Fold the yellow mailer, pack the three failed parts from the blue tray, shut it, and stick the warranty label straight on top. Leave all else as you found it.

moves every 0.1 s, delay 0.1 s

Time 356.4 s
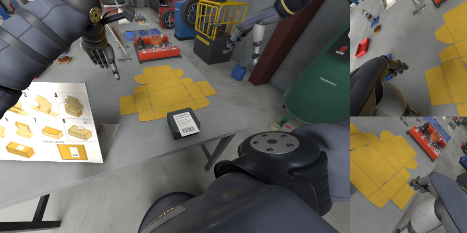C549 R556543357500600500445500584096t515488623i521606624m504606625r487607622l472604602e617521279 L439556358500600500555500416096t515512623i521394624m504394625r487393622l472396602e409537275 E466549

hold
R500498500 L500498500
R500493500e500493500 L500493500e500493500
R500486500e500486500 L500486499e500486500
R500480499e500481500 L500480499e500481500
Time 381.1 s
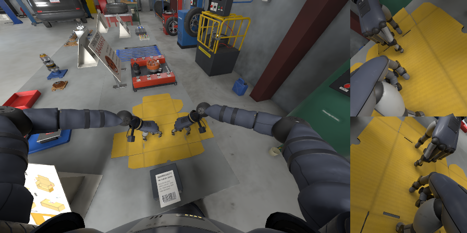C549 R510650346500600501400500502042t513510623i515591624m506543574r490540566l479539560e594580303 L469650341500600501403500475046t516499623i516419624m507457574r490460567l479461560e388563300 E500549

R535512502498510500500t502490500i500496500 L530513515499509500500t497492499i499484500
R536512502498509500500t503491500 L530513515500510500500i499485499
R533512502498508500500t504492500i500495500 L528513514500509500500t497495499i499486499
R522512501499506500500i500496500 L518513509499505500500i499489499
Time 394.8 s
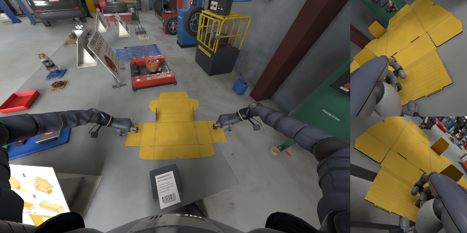C549 R569653352484599500401484505030t516516607i516578608m506543575r490540566l479539559e615581282 L432653347516599502402516487029t516483607i516422608m506457574r491460566l479460559e378562288 E500549

R493503500 L507502501
R492500500 L508502500
R491499499 L509501500
R490494500t500502499 L510496500
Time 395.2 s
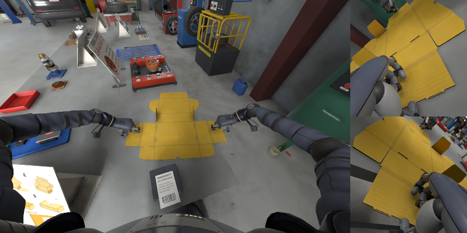C549 R567654352485599500401485505032t516514608i516578608m506543575r490540566l479539559e614583283 L434654347515599502402515487031t516485607i516422608m506457574r491460566l479460559e379563289 E500549

R490489500 L510491500
R489484500t500506498 L511485500
R487482499t500507497 L512482499t499494497
R484480498t499508496 L515480499t499492496
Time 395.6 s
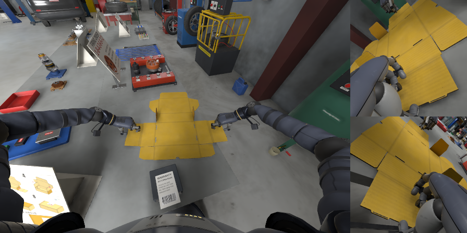C549 R566649352486599500401486506035t516511609i516578608m506543575r490540566l479539559e615581282 L435650347515599502402515487035t516490609i516422608m506457574r491460566l479460559e379560288 E500549

R481480498t499509495e503490502 L518480499t499490495
R477482498t500510495 L523481500t500489495
R473486499t500510495 L527484501t500489494
R468496500t500509496 L533493503t500490495
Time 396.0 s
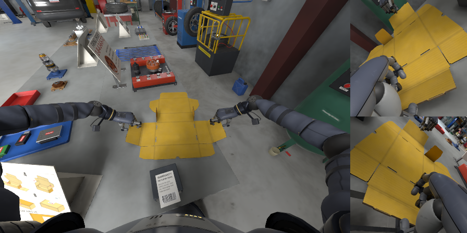C549 R561639353486599502401486506030t516516607i516578608m506543575r490540566l479539559e618576283 L440640349515599503402515486031t515486607i516422608m506457574r491460566l479460559e378555289 E500549

R466506503 L535505505t500493496
R466513503t500500499 L534513505t500499499
R470516503t499495502 L529516505t500504502
R481514503t499491504 L518514504t500509504
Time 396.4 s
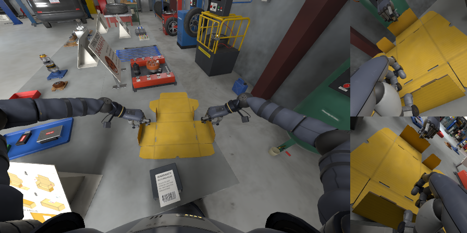C549 R548638353485599501401485505021t516525603i516578608m506543575r490540566l479539559e614576287 L453638349515599503402515487020t516475603i516422608m506457574r491460566l479460559e382552295 E500549

R494499501t499493502 L506499502t500507502
R511482495501499500500t499495502 L489482494501501499500t500506501
R523469491501498500500t500496501e515482491 L478469489501503500500t500505501
R520469483500496500500t500497500 L482470481500504500500
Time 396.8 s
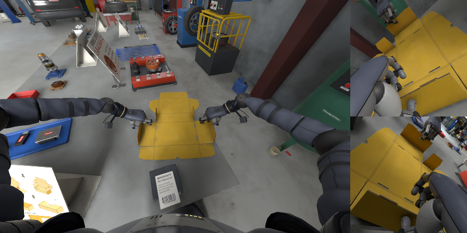C549 R548635351485599501401485504029t515517607i516578608m506543575r490540566l479539559e614577286 L453635348516599502402516488028t516482606i516422608m506457574r491460566l479460559e383552294 E500549

R510479472500495501500 L493479471499504500500e482489477
R501493462500496500500t501500500 L503492461500504500500t500501500e482498476
R495503455499498500500 L509503455500503500500t500499500e485505479
R493511454499498500500 L511511456e487507481
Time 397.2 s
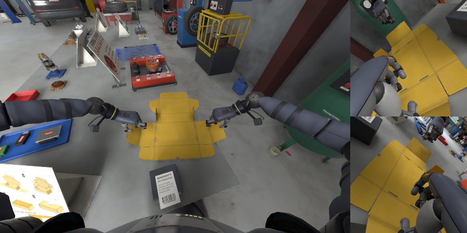C549 R551628338485599500401485498030t516516607i516578608m506543575r490540566l479539559e622570277 L451629334516599502401516494030t516484607i516422608m506457574r491460566l479460559e375547284 E500549

R493516460t500501500 L510516461500501500500e491511486
R495525470 L508524471e495515493
R497532480 L506532481500501500500
R499541490500499500500 L503542490499501500500
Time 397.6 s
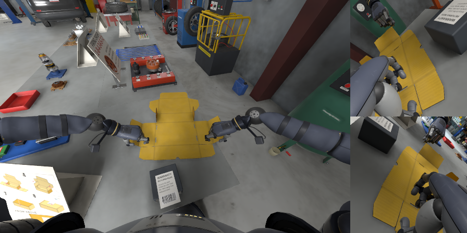C549 R548637322485599499401485497029t516517607i516578608m506543575r490540566l479539559e627570269 L454637319516599501401516496029t516483607i516422608m506457574r491460566l479460559e370552278 E500549

R500544497 L501543497
R499529500 L500528500
R500510500 L500510500
hold
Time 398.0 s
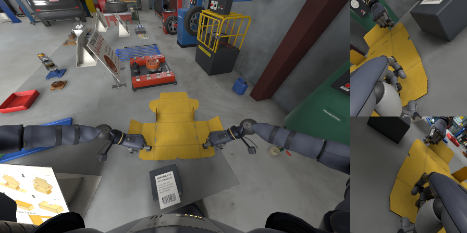C549 R548651320485599499401485496029t516517607i516578608m506543575r490540566l479539559e625577268 L455651317516599500401516496029t516483607i516422608m506457574r491460566l479460559e373560281 E500549

hold
hold
hold
Le501497502
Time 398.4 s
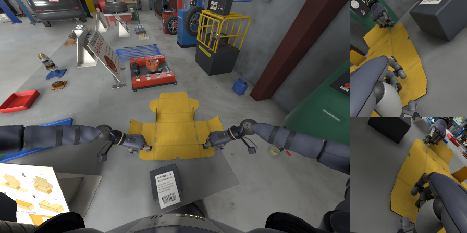C549 R548651320485599499401485496029t516517607i516578608m506543575r490540566l479539559e625577269 L455651317516599501401516496029t516483607i516422608m506457574r491460566l479460559e373560281 E500549

Le503491506
Le505488509
Le505487509
Le506487510
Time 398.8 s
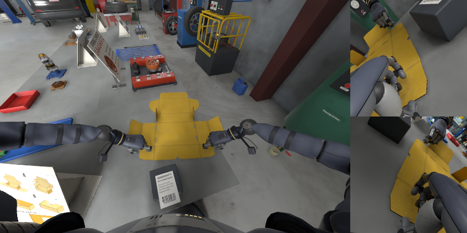C549 R548651320485599499401485496029t516517607i516578608m506543575r490540566l479539559e625577269 L455651317516599501401516496029t516483607i516422608m506457574r491460566l479460559e374558283 E500549

Le506489509
hold
hold
hold
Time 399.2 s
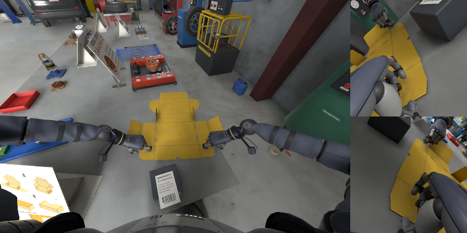C549 R548651320485599499401485496029t516517607i516578608m506543575r490540566l479539559e625577269 L455651317516599501401516496029t516483607i516422608m506457574r491460566l479460559e376554286 E500549

hold
R499505499 L501505500
R498510497 L503510499e500513499
R496508498 L505508499e501510501
R493503500 L507503499
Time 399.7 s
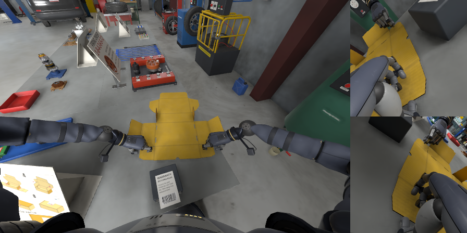C549 R548654320485599499401485496029t516517607i516578608m506543575r490540566l479539559e625578269 L456654317516599500401516496029t516483607i516422608m506457574r491460566l479460559e376556287 E500549

R492500500 L509501500t500501500
R492499500e498497505 L509500500
R491495499 L509496500
R491490499 L508491499t500497499
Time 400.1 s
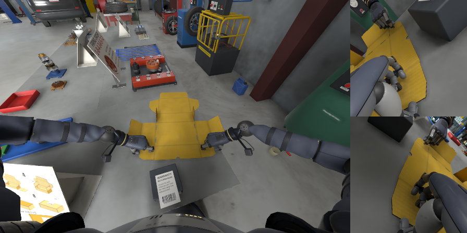C549 R546653320486599500401486497032t517514608i516578608m506543575r490540566l479539559e624578270 L458653317515599501401515496032t516486607i516422608m506457574r491460566l479460559e378556289 E500549

R490485499t499505498 L509485499
R489481498t498506497 L510481499t499493497
R486480498t497508496 L513480499t498492496
R483480498t498510495 L516480499t498490495
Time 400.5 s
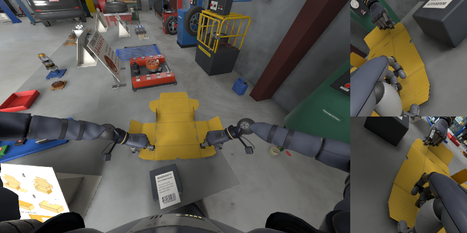C549 R544648320486599500401486497035t517511609i516578608m506543575r490540566l479539559e625576270 L459648317515599501401515496035t517490609i516422608m506457574r491460566l479460559e378551289 E500549

R479482498t497511494 L520481500t498489495
R475486498499499503500t498506498i501496500 L525484500t498493498i500504500
R471494500499499504500t499501501i502488500 L529492502499503496500t499498500i502512500
R469503502498499506500 L531502504499505494500t500501501
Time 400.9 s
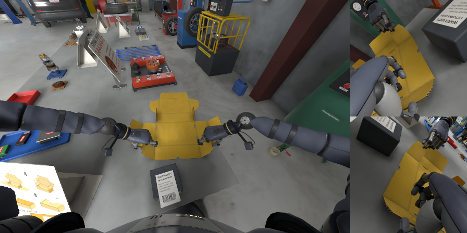C549 R539638321486599501401486497029t516517606i516577608m506543575r490540566l479539559e625573274 L465638319515599502401515496030t516485607i516423608m506457574r491460566l479460559e382543293 E500549

R467509502498499507500t500505499i500498499m500500499 L533509504499506493500t500495499i500502499
R467516502498499508500t501516497i501493496m500500497r500500498l500500498e487515513 L533516503498507492500t501485497i501507496m500500498r500499498l500500499
R470522502497500509500t502521494i502486492r500500497 L530522503498508491500t503479494i503515492m500500497r500500497l500500497
R473518502498500509500t503523492i504479489m500500497l501500497 L527520503498508490500t503478492i504521489m500500497
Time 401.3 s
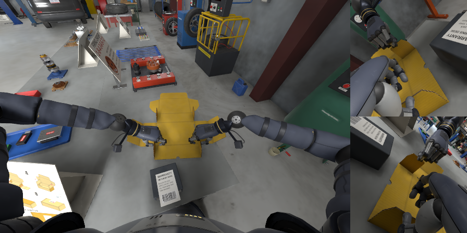C549 R526637321479598500402479496016t516525605i517568607m506544573r490540565l479539559e620576280 L478636319521598500402521504015t516475605i517432606m506456574r491460566l479460559e387547299 E500549

R477513498500500508500t502514495i502489495m500500497r500500497l501501497 L522513499499507491500t502485495i502512495m500500497r500500497
R482514495501500508500t501507499i500495501m500500497r500500497 L518515496500507492500t501492499i500506501m500500497r500500497l501499498
R488518497500500507500t499488506i498510507m500500502r500500502l500500503 L514518498500507493500t499511506i497489507m500500503r500500502l500500502
R492519501500500505500m500500502r500499503l500500503 L509519501499506494500i498489506m500501504r499499504l500500502
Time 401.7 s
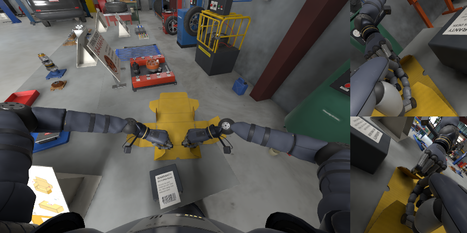C549 R515644320467595499406467496000t518541601i520554601m506544569r490540562l479540555e615585281 L488644318533594495407533514000t518459601i520447601m506456570r491460562l479460556e391563301 E500549

R496513501500500503500i498510505 L504513501t500511504
R499505500t500493502m500500502r500500502l500500502 L501505500500501499500t500507502m500500502r500500502l500500502
Rt500496501m500500502
Rt500497501m500500502 Lt500503501
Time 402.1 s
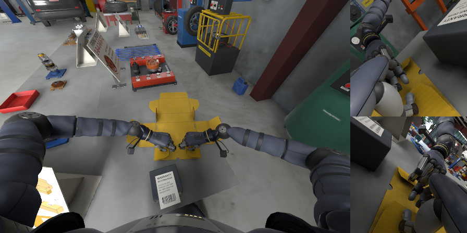C549 R513649319463593498407463497009t517530606i518564608m506543572r490540565l479540559e613590279 L491649318537593492409538519008t517470606i518436607m506457574r490459565l479460558e393571300 E500549

Rm500500502 L500501500l500501501
hold
hold
hold
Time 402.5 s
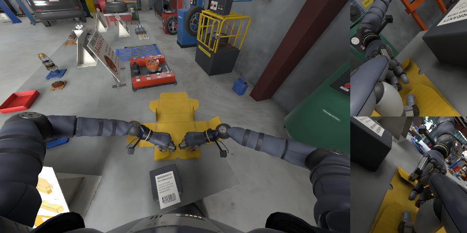C549 R513649319463593499407463497012t517527607i518564608m506543574r490540566l479539560e613590279 L491649318537593492409538519011t517472607i518436607m506457575r490460566l478461560e393571300 E500549

Rt500501500 Lt501500500
Lt500499500
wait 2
Lt500499499
Rt500501500
Rt500501499
R500497500500500499500t500497500i500504500 L499497500500499501500t500504500i499495500
